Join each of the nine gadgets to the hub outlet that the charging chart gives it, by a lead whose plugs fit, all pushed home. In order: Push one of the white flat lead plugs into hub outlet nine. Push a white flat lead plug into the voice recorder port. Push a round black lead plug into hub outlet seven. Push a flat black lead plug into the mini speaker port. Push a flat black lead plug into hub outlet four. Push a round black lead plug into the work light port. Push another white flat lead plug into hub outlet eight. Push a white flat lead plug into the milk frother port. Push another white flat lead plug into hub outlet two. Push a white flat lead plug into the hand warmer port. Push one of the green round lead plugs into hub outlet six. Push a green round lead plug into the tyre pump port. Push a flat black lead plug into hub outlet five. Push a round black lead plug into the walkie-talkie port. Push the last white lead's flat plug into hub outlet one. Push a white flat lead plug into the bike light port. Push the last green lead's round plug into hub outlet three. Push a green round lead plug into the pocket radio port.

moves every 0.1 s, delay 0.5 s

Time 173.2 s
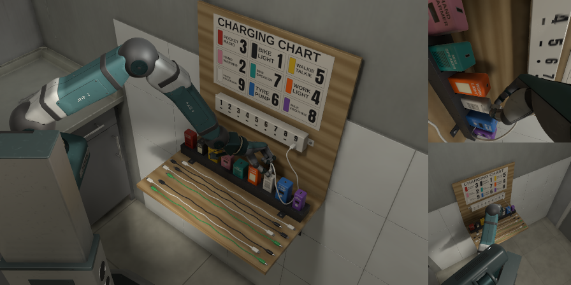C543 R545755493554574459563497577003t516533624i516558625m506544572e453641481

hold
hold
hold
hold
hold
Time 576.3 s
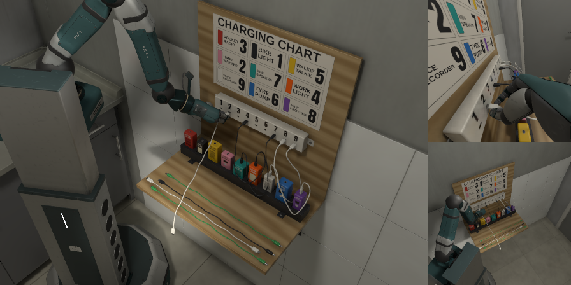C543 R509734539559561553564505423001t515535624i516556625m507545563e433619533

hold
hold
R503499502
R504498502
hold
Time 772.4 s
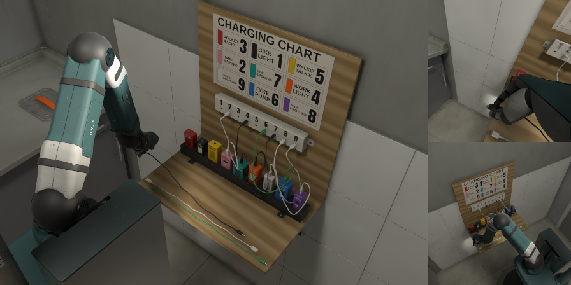C543 R438756519468593518567509574002t515534624i516557626m506545562e431626459

R518440486493505502500
R520441486494505502500
R521442485494506502500
R521442484494506502500
R522441484494506502500
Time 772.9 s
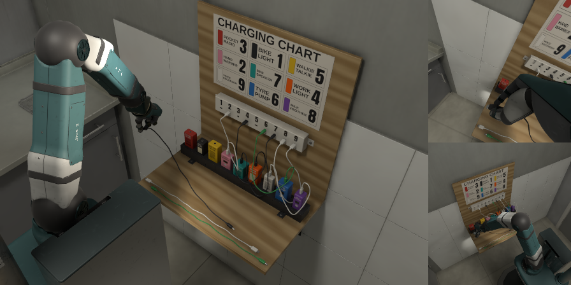C543 R444724514465594507570521568002t515535624i516557626m506545562e426606433

R522441484494506502500
R522441484494506502500
R522441484495506503500
R522442484495507503500
R519444484495506503500
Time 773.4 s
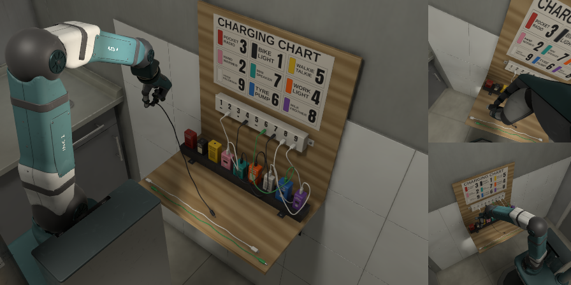C543 R453693505462593502576530558002t515535624i516557626m506545562e422599412

R504453485495502502500
R487465488496498502500
R474480491498495501500
R468492495499493500500
R465499497499491500500
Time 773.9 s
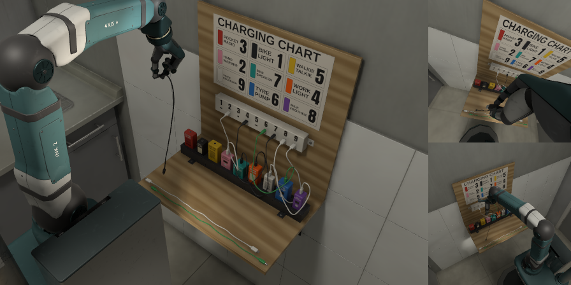C543 R464662497458591499581538545002t515535624i516557626m506545562e419598404

R464500498499491500500
R464500498500491500500
R463500497500491500500
R462501497500490500500
R462505498500490500500
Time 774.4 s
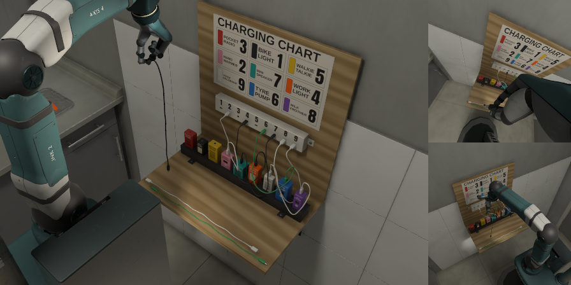C543 R454649491457590492577541549002t515535624i516557626m506545562e417598399

R466519499499491500500
R472534499499493501500t503512496
R483548500500496500500
R494555501
R499558501
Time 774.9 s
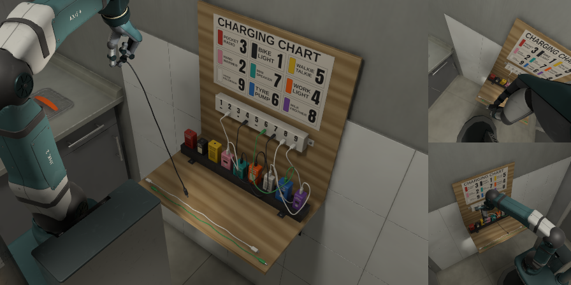C543 R435650489459590485567541562002t515535624i516557626m506545562e414598392

R500558501
R501558501
R502559500
R502559500
R504558500501501500500
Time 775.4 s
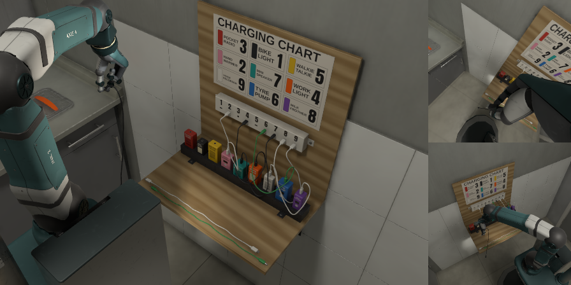C543 R426672488460590480561542567002t516535624i516557626m506545562e414598391

R513554497502504499500
R525547491503507499500
R542532484506510497500
R555516479507513496500
R562507476507515495500
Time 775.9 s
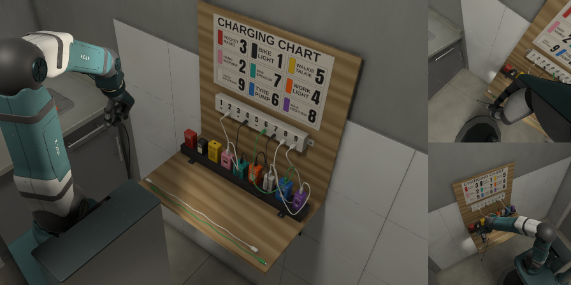C543 R426703489460590480561542567002t516535624i516557626m506545562e416598402

R564506475507516494500t501511496
R564506476506515493500
R565506475506514492500
R565505474505514492500
R562505474504513492500
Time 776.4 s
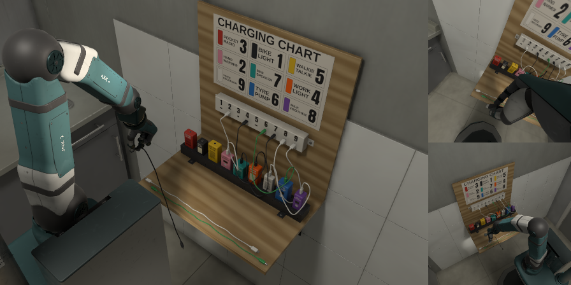C543 R444721483461592494573535559002t516535624i516557626m506545562e421599411

R552504478503510493500
R539503483502507494500
R523501489501504496500
R511500494
hold
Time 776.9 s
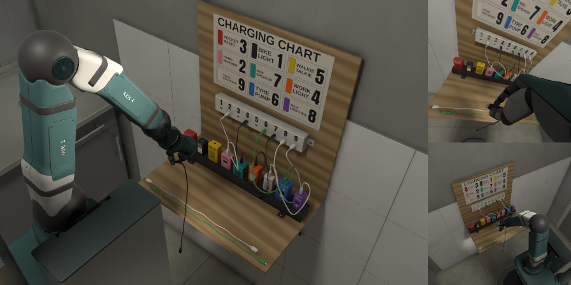C543 R475725472473595513589520540002t516535624i516557626m506545562e427599411

hold
hold
hold
hold
B504500500
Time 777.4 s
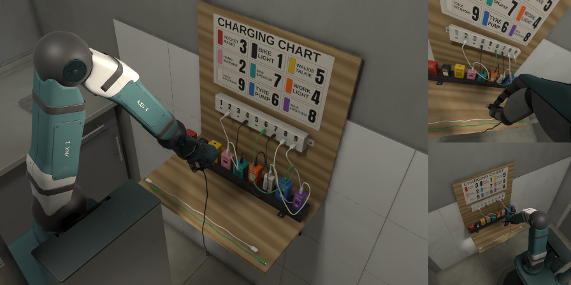C543 R489726467480597517594513533002t516535624i516557626m506545562e433601412

B515500500
Rt500511497i502487495 B530500499
B544500498
B554500498
B557500497
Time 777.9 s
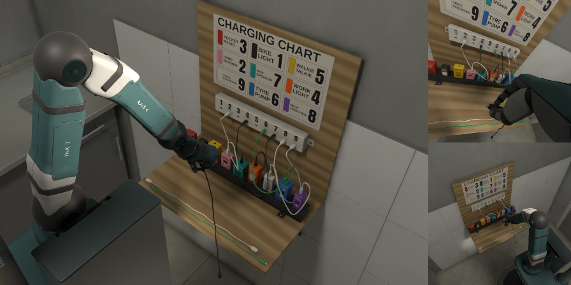C543 R489726467481597517594513533002t516535624i516557626m506545562e433601412

B555500497
B549500497
B538500498
B524500499
B510500498
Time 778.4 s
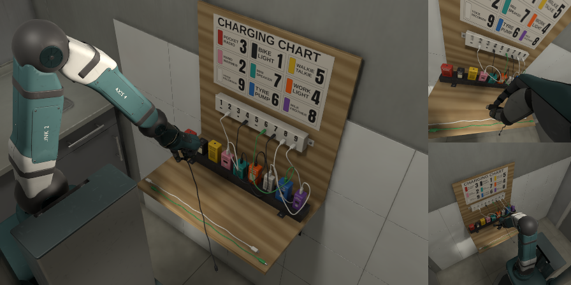C543 R474726480481597517594513532002t515534624i517556625m506545562e420601424

B505500493
B508500484
Rt502513496 B516500474
R498500502 B522499464
B528499455
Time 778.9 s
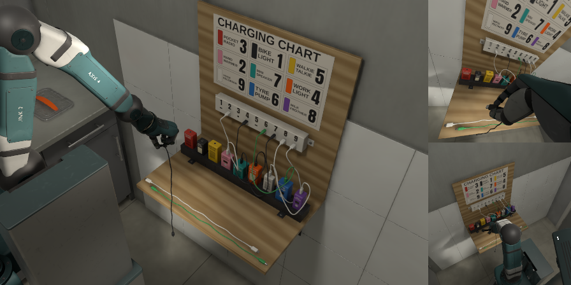C543 R459726493481597517594513531002t515534624i517556625m506545562e403601439

R501500499 B532498447
B537498440
B541497434
B544497429
B547497424
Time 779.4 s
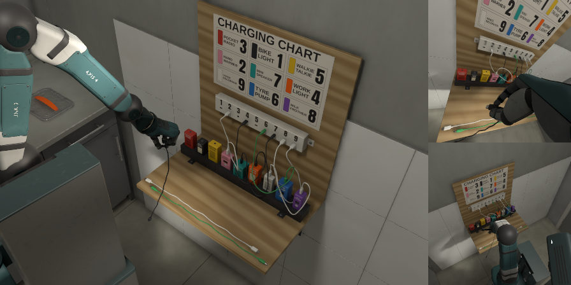C543 R461726492483597519597513523002t515534624i517556625m506545562e400601443

B549496421
B550496418
B551496419
R501500499 B551496419
B549496420
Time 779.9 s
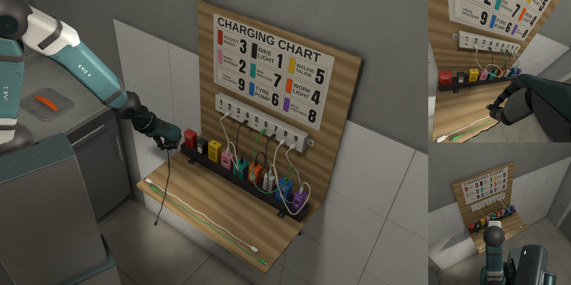C543 R464726490488597523599513499002t515534624i517556625m506545562e393601456

B548496423
B546497428
B542497433
B538497437
B535497444
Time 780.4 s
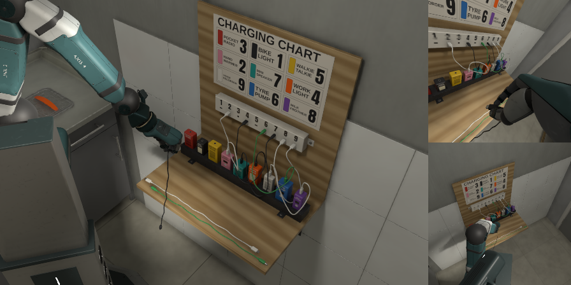C543 R466726487495597525594513469002t515534624i517556625m506545562e389601475

B530498454
R500500500 B524498463
R500500500 B518499471
B513499479
B507499488
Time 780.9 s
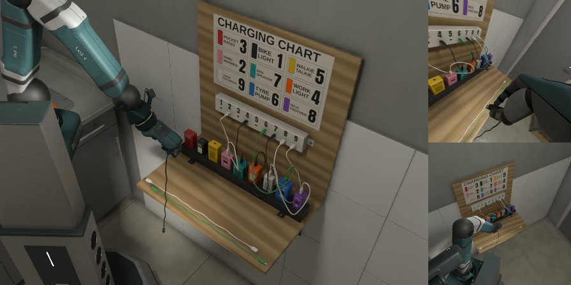C543 R467726484502597526583513446002t515534624i517556625m506545562e390601493

hold
hold
hold
R500500501
hold
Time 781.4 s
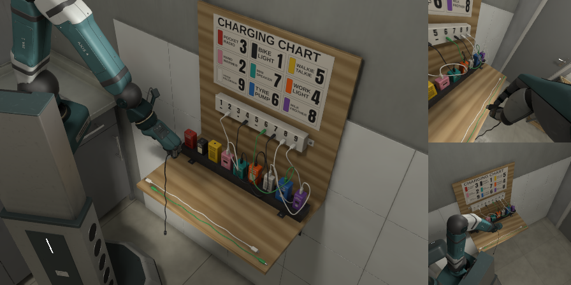C543 R468726483505597525576513437002t515534624i517556625m506545562e392601502

hold
hold
hold
hold
Rt503513496i501489496 B500500500
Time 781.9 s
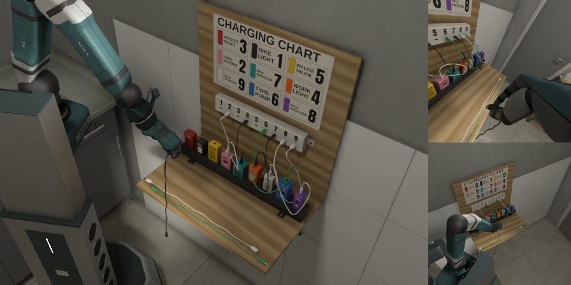C543 R468726483505597525576513437002t515534624i517556625m506545562e392601503

R502500497499499500500
R506501490496498499500
R512502480493495497500
R520502469489492496500
R527503465486490495500
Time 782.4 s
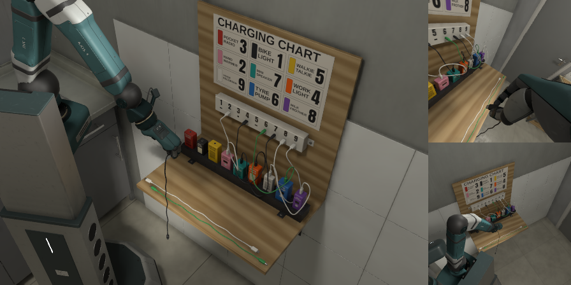C543 R468726483505597525576513437002t515534624i517556625m506545562e392601503

R533503473485488494500
R536503490485486492500
R534502512489487491500
R531501529494489491500
R529500537497490491500
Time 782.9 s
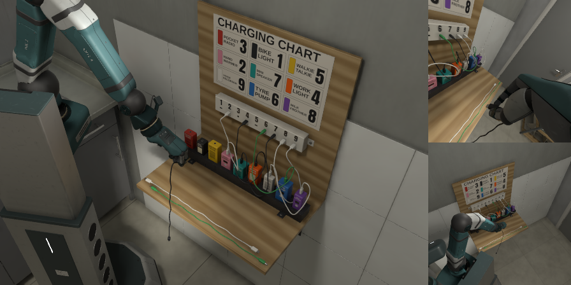C543 R475727473507599514582502443002t517534624i516556625m506545562e397602500

R529500539498490491500
R529500540498490491500
R529500540498490491500t500513496
R529501540499491491500
R529501539501493491500
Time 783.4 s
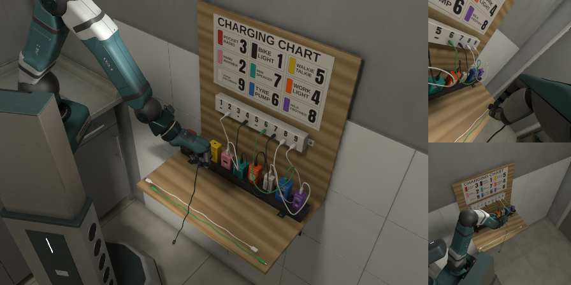C543 R493728475520598498591481464002t517534624i516556625m506545562e409608497

R527502537506497491500
R523503532514502492500
R517505522523509494500
R511507513530514496500
R508508510533516497500
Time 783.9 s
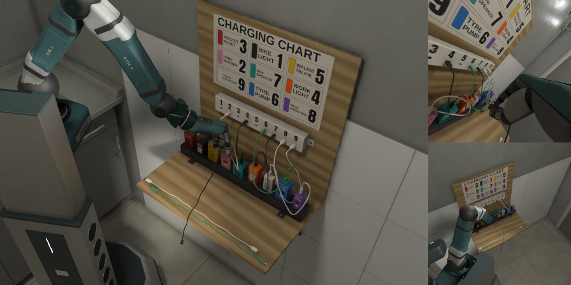C543 R509728494535594499592465481002t516534624i516556625m506545562e418612502

R508507509533517497500
R508508509533516497500
R509508510531515498500
R512507514525510499500
R515504516517506499500
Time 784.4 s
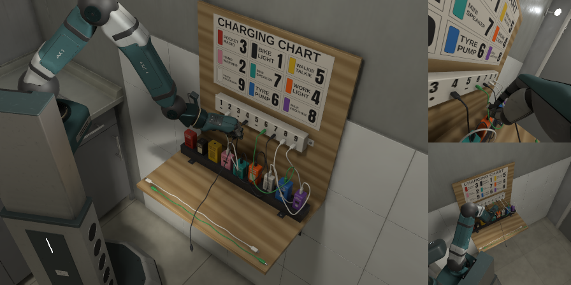C543 R519730507547584526583467455002t516534624i516556625m506545562e427619506

R513502514508502499500
R509500510503500500500
hold
hold
hold
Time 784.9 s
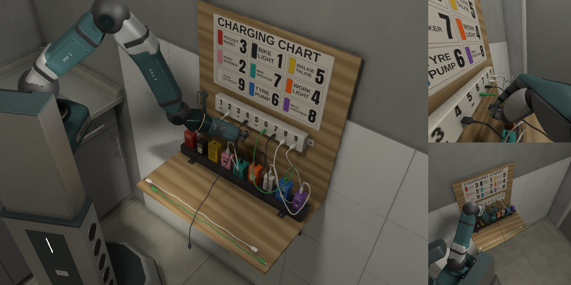C543 R525733515560561552568497426002t516534624i516556626m506545562e433625508

R500500500
hold
hold
hold
hold
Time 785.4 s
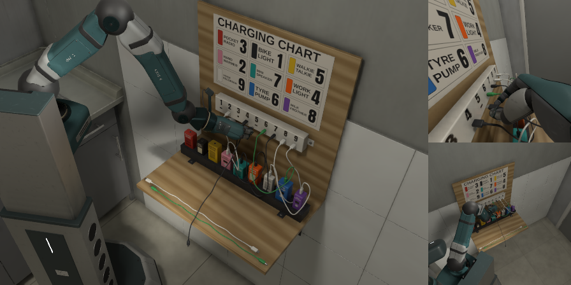C543 R528733518560558555567500426002t516534624i516556626m506545562e435627510

hold
hold
hold
hold
hold
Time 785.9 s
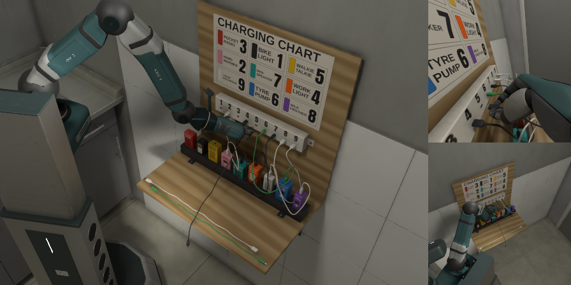C543 R528734518560558555567500426002t516534624i516556626m506545562e435627510

R502500502500500499500t500514496i502487495
R504501504500499499500i502486495
R505501505500499499500t500514495
R505501504
R504500503
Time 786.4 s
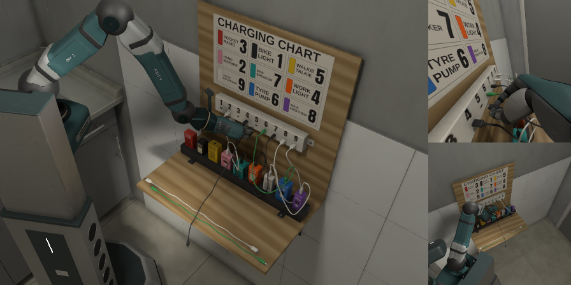C543 R528734518560558555567500426002t516534624i516556626m506545562e435627510

R503500503
R502500503500500499500
R501500502
R501500501500500500500
hold
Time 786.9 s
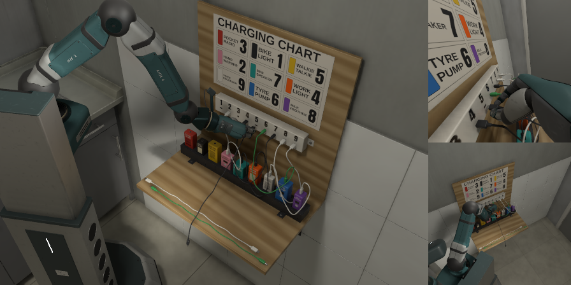C543 R530734520560558555568499427001t514535624i516557626m506545562e437628510

Rt503513496i503485494
hold
hold
hold
hold
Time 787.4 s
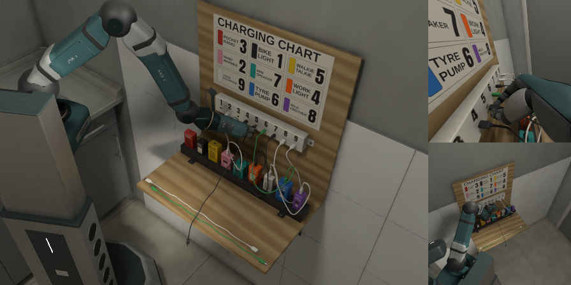C543 R531734521560557556568499427001t514535624i516557626m506545562e437629511

R500500501
Rt503515495
R501499500
Ri502485494
R501499501
